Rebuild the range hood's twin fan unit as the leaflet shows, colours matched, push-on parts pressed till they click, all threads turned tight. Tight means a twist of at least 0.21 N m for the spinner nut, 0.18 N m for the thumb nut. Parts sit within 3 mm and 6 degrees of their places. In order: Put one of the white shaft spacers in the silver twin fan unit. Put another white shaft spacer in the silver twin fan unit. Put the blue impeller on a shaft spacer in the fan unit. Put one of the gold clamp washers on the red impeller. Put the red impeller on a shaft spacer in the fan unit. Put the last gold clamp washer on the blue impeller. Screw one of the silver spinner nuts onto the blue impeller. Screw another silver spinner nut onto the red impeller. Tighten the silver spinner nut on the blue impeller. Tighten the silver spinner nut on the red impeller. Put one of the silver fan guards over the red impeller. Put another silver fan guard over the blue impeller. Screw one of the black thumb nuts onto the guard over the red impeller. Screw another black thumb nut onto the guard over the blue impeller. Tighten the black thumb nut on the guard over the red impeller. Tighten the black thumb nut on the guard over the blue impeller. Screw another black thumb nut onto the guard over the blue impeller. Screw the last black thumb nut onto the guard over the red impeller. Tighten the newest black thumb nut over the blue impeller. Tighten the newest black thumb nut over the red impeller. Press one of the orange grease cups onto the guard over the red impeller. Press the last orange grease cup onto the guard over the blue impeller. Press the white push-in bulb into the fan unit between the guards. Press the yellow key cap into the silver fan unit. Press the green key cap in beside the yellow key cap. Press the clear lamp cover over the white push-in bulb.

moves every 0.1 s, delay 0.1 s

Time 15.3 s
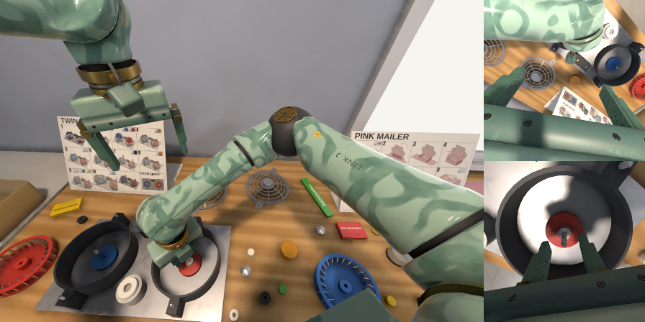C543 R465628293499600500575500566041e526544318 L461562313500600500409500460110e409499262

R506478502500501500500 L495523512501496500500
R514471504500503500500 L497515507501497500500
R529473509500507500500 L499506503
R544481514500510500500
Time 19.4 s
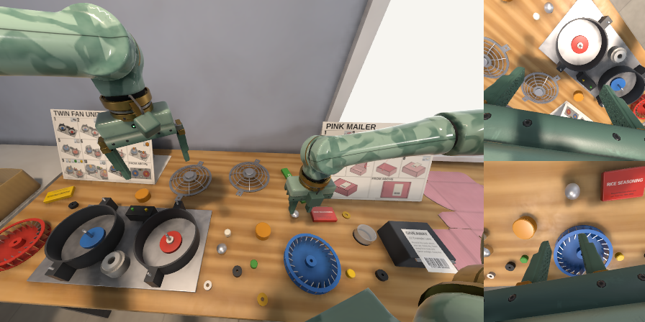C543 R546615320499600501600501510041e613537305 L459570317500600501409501458108e408504265

L509527484500524500460
L512539478500535500467
L516548473500543500500
L517551471500546500500
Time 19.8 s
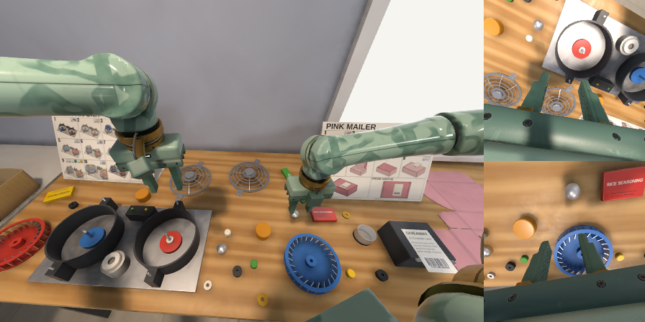C543 R546615320499600501600501510041e614537305 L465585308501600501400501505044e404515268

L517553469500547500500
L518554469500548500500
L518553470500548500500
L518553470500548501500
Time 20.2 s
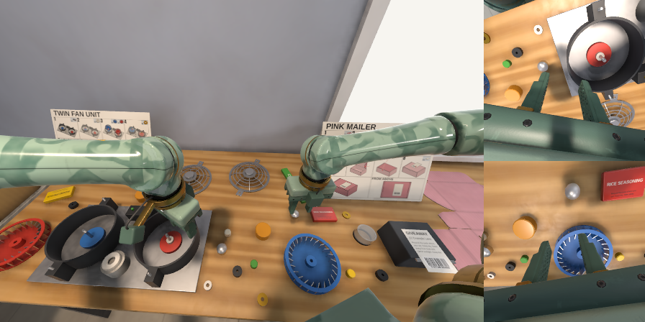C543 R546615320499600501600501510041e614537305 L471605297501600501422500562044e404529272

L517552470500547501500
L516550471500545500500
L514542475500538500500
L511533480500530500500
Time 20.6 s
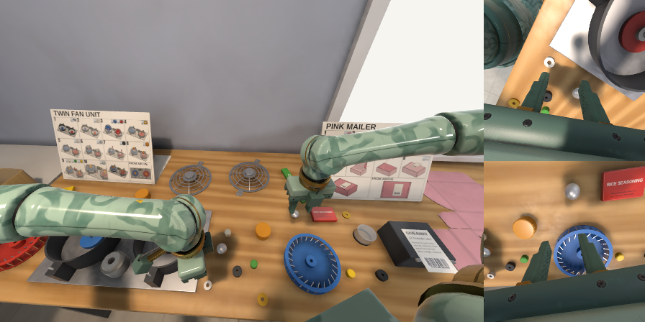C543 R546615320499600501600501510041e614537305 L478627284501600500478500598044e407550275

L508522487500521500500
L504514492500512500500
L502506496500505500500
hold
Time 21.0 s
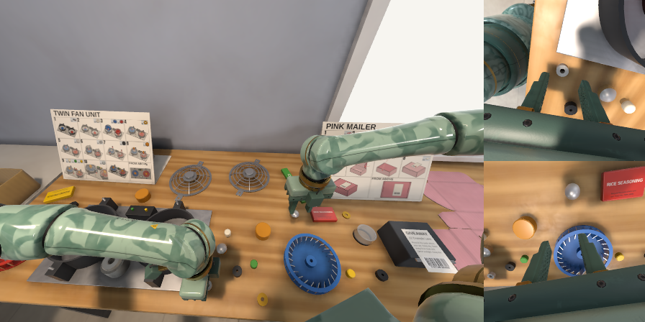C543 R546615320499600501600501510041e614537305 L481636279501600500506500600044e411559275

hold
hold
L500505499
L500511499500501499500
L500518498
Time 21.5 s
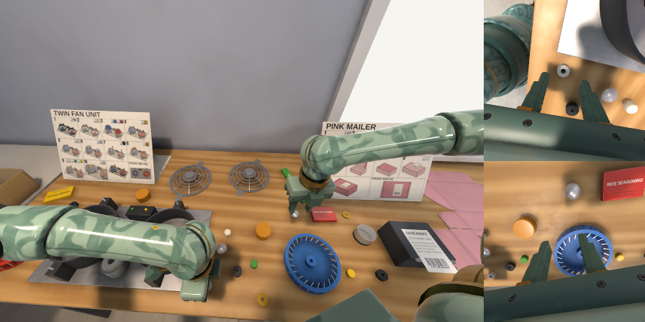C543 R546615320499600501600501510041e614537305 L481637279501600500506499600044e411560275

L499522498
L499519499
L500512500
L500507500
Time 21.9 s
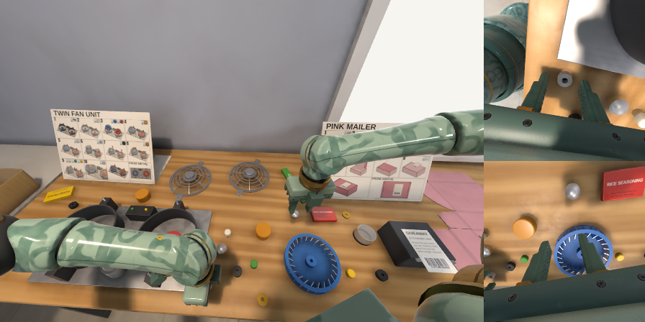C543 R546615320499600501600501510041e614537305 L481645278502600500507500600044e411566274

L500505499
L500503500
L500501500
hold
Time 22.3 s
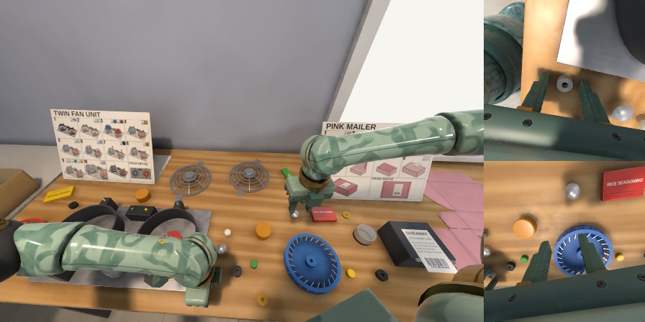C543 R546615320499600501600501510041e614537305 L481647279502600500507499600044e412568273

L500500499500500500460
L500500500500500500460
L500499500500500500461
hold
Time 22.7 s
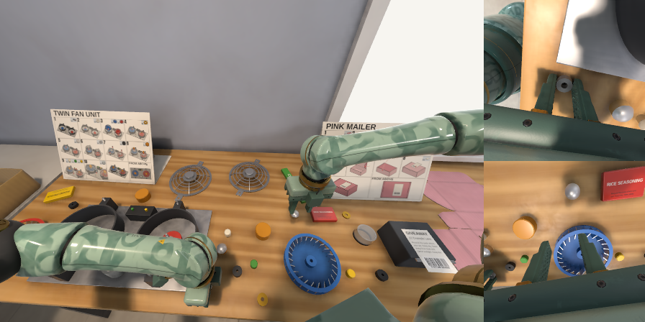C543 R546615320499600501600501510041e614537305 L481647279502600500507500600021e412568273

hold
hold
L500491499e498497500
L500480499
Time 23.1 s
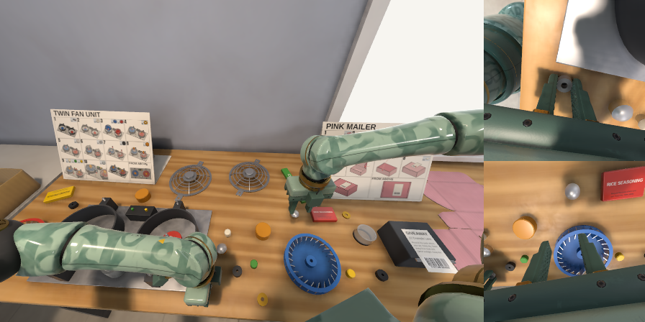C543 R546615320499600501600501510041e614537305 L481646279502600500507499600021e411568273

L498464500
L496452502
L487445504
L477445507
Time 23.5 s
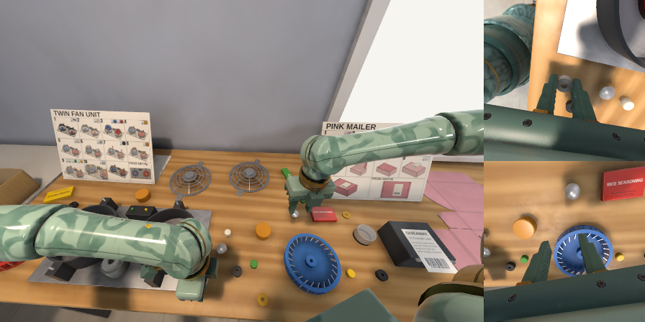C543 R546615320499600501600501510041e613537305 L479627279502600501507499600021e407554275

L463453511
L452465515
L444479518e458489463
L440490520
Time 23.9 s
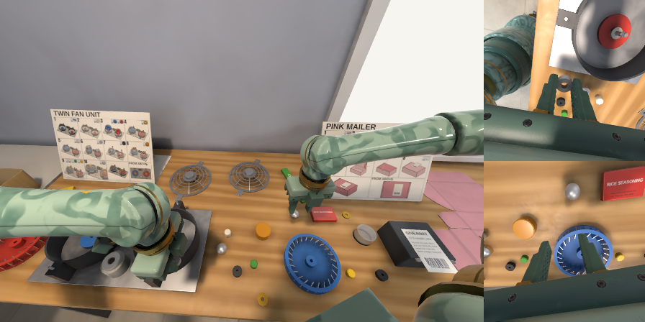C543 R546615320499600501600501510041e614537305 L463613285502600501507499600021e396542267

L438497519
L438499520
L438500520
L438500520
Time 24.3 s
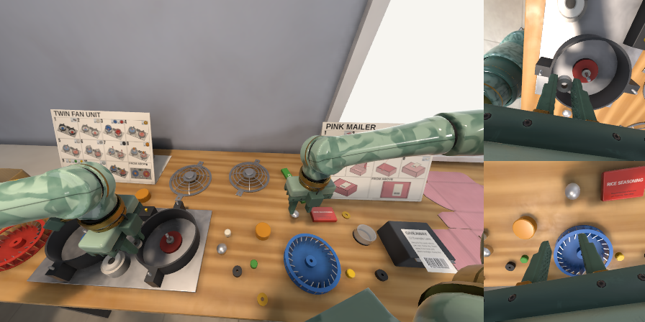C543 R546615320499600501600501510041e614537305 L437611294502600501507499600021e381543251

L438500520
L438500520
L438500519
L438501519
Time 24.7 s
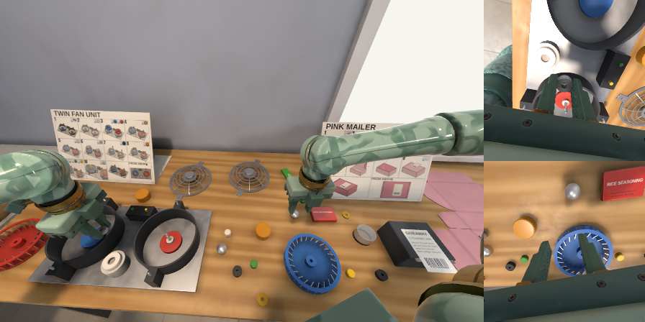C543 R546615320499600501600501510041e614537305 L411612303501600501507499600021e375544241

L441507519
L446516518
L459528513
L475536508
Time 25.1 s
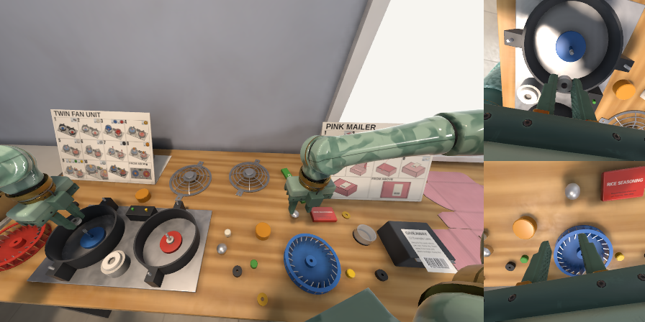C543 R546615320499600501600501510041e614537305 L387616311501600501507499600021e375548239

L489531504
L496520501
L499509500
L500503500
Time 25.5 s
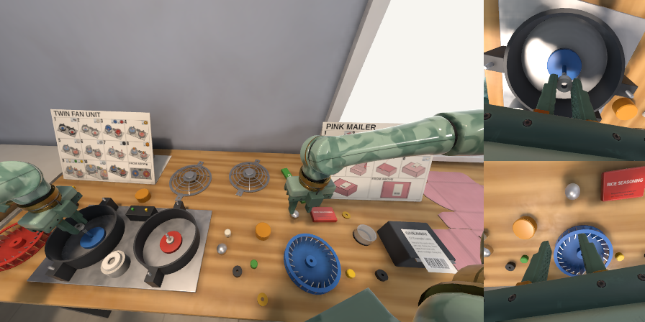C543 R546615320499600501600501510041e614537305 L382628313500600501507499600021e377554242

hold
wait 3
L501499499
hold
hold
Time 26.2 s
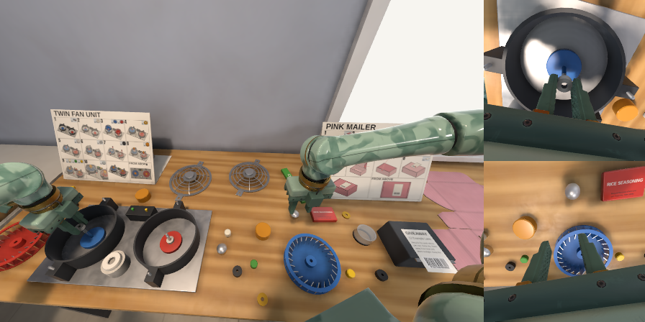C543 R546615320499600501600501510041e614537305 L383628313500600501507499600021e377554242

hold
L500503499
L500505499
L500506500
L500505500
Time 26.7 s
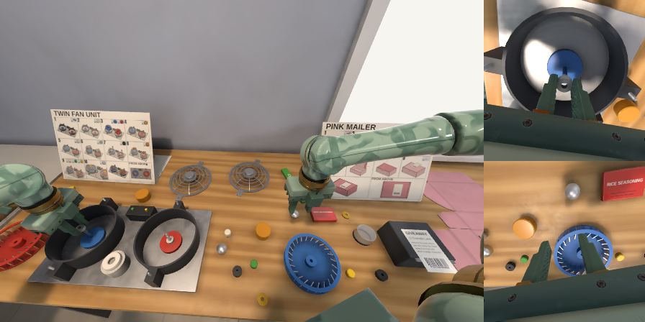C543 R546615320499600501600501510041e613537305 L383629313500600501507499600021e377555242

L500504500
L500503500
hold
L500500499
